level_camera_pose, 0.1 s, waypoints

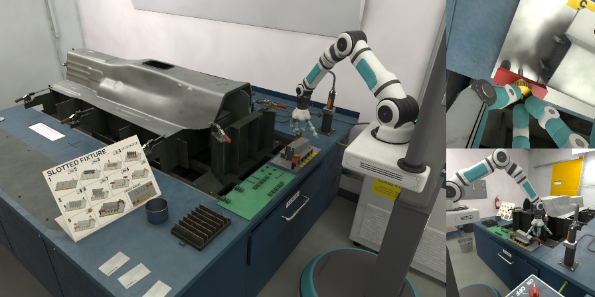R 430 894 1728, 0 100 0, -93 0 -37, 9, tips 0 -13 146, 113 -37 129, 8 10 146, -7 10 146, -113 -37 129. Base. Camera 996, 0 50 87, 100 0 0
R607724682500600500407500463009t500500500i500500500m500500500r500500500l500500500 B500500500

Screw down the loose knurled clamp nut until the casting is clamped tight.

R608725682500600500400500509010m499501500
